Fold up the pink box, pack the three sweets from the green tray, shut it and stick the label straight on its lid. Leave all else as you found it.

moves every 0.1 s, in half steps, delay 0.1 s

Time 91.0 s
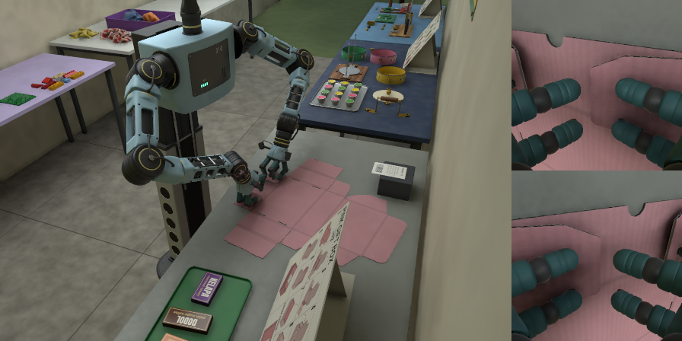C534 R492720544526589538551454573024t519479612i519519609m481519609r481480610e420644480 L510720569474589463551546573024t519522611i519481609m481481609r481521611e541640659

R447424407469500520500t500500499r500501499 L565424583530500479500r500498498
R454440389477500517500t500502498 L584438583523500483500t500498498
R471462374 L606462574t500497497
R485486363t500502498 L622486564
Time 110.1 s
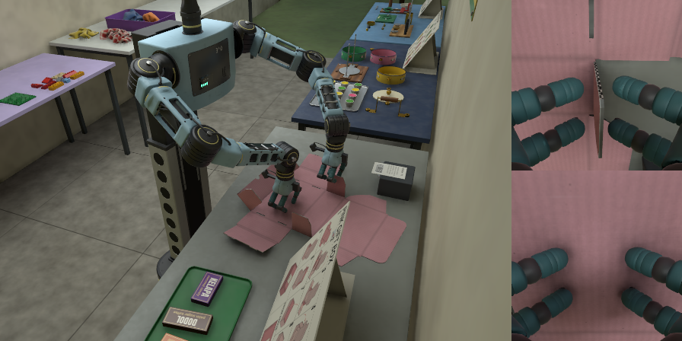C534 R519727532500600500557500582039t519473612i519527612m481528612r481472612e458641497 L562713552500600500557500582018t519519615i519484611m481484611r481516611e547633622

Lt500506506i500500503m500504502r500496502
Lt500507505i500498503m500504502r500496502
Ri500508503 Lt500507505i500498503m500504502r500496502
Lt500507505i500497503m500504502r500496502
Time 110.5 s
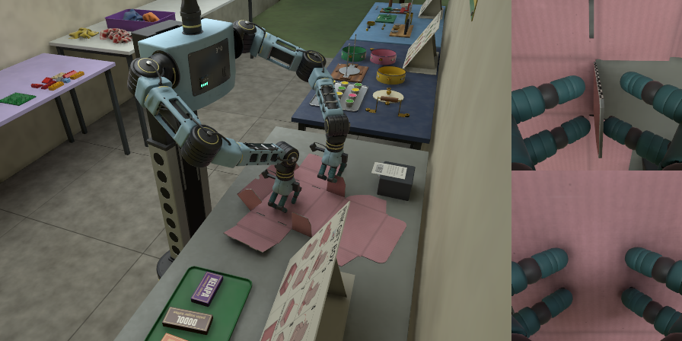C534 R519727532500600500557500582039t519473612i519527612m481528612r481472612e458641497 L562713552500600500557500582028t519527623i519483615m481488614r481511613e547633622

Lt500507504i500497503m500505501r500495501
Lt500508504i500497503m500506500r500495501
Lt500508503i500497503m500506499r500494499
Rm500504502 Lt500508503i500497503m500506499r500494500
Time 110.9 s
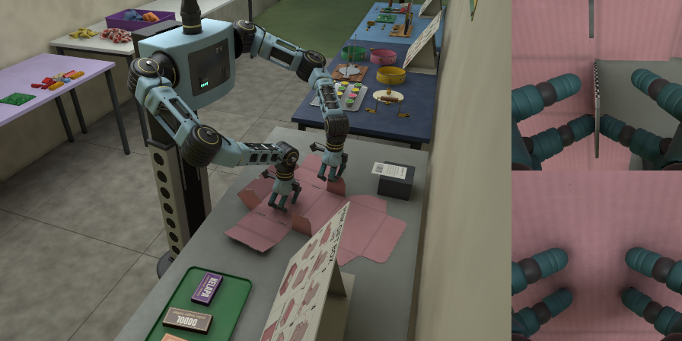C534 R519727532500600500557500582039t519473612i519528612m481528612r481472612e458641497 L562713552500600500557500582041t519537628i519480618m481492615r481508615e547633622

Lt500509502i500497503m500507498r500494499
Lt500509502i500497503r500494498
L492500503i500497502
Rt500493503 L479494508i500497503r500493497e505492512
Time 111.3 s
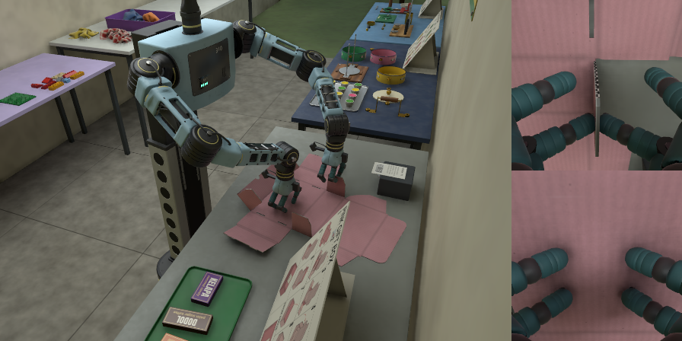C534 R519727532500600500557500582039t519473612i519528612m481528612r481472612e458641497 L562712552500600500557500582056t519548631i519476622m481493617r481507617e547633623

L464490516i500497503e508488524
L450488523
L441494527
L435500530
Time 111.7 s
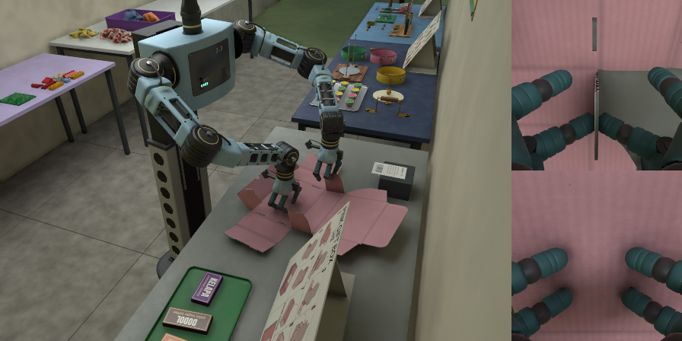C534 R519727532500600500557500582039t519473612i519528612m481528612r481472612e458641496 L556711554501600500557500582060t519549631i519473624m481493617r481507617e549632627

L432510531
L432520531
L435530528
L440540524
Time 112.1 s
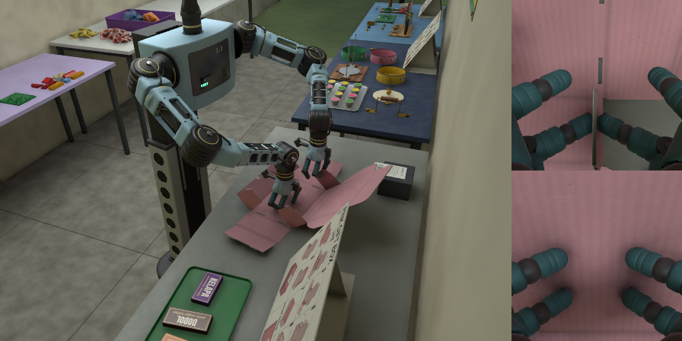C534 R519727532500600500557500582039t519473612i519528612m481528612r481472612e458641496 L547712559501600500557500582060t519549631i519473624m481493617r481507617e549633631

L449548521
L457556518
L468556512
L481550507
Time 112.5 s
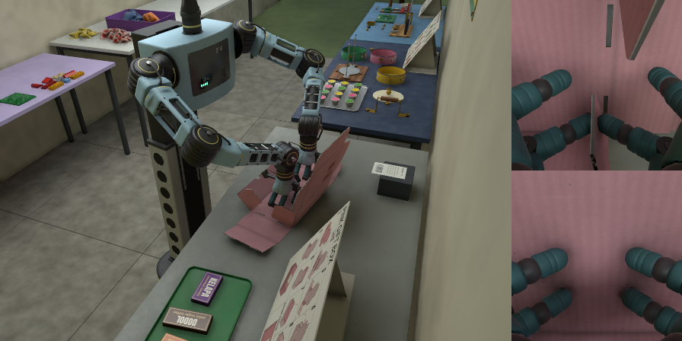C534 R519727532500600500557500582039t519473612i519528612m481528612r481472612e458641497 L540720562501600500557499582060t519549631i519473624m481493617r481507617e547636632

R494498500 L489538503
R492462503 L496524502
R489422503t500494503i500507503r500498501 Li500495502
R488390505t500499500i500502500m500500499r500500499 L497518503t500499500
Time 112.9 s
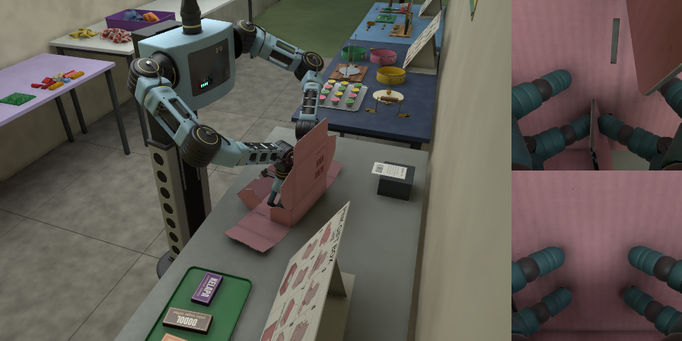C534 R518723532500600500557500582046t519469615i519531615m481530614r481471613e458640495 L539723562501600500557499582061t519549631i519472625m481493616r481507616e547638632

R470384500t500503497i500498497m500498498r500501499e482446451 Lt500498501
R443396492i500497497 Lt499497501i500496502
R413416481t500502498i500498498 Li500496502
R384438471i500499499 Lt499496501i500496502
